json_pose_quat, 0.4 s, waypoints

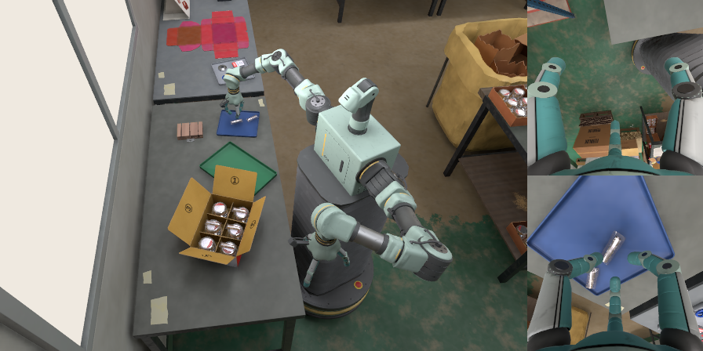R 197 -745 887, 0 0 -100, -14 -99 0, 42, tips 0 -29 147, 25 15 147, -25 15 146. L 383 342 1241, 0 0 -100, 0 -100 0, 142, tips 0 82 147, 71 -41 147, -71 -41 147. Base. Camera 773 745 2345, -28 -56 -78, -89 45 -1
{"right": {"position": [0.197, -0.745, 0.887], "rotation": [0.000, 0.997, -0.071, 0.000], "gripper": 0.042, "thumb": [0.000, -0.029, 0.147], "index": [0.025, 0.015, 0.147], "middle": [-0.025, 0.015, 0.146]}, "left": {"position": [0.383, 0.342, 1.241], "rotation": [0.001, -1.000, 0.000, 0.000], "gripper": 0.142, "thumb": [0.000, 0.082, 0.147], "index": [0.071, -0.041, 0.147], "middle": [-0.071, -0.041, 0.147]}, "base": [0.000, 0.000, 0.000]}

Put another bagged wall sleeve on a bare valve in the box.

{"right": {"position": [0.198, -0.743, 0.887], "gripper": 0.041, "index": [0.025, 0.014, 0.146]}}
